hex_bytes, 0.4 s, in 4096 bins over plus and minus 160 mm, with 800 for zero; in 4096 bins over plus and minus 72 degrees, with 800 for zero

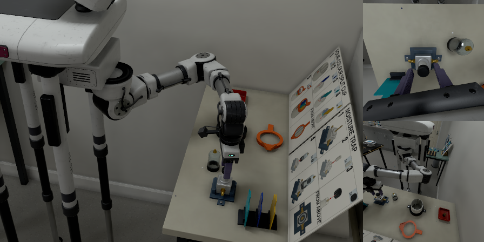R 183 937 1021, 0 100 1, -3 -1 100, 50. Base. Camera 1037, 3 59 80, 100 -4 0

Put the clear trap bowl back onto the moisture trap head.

80080278F8008027648C6800800800
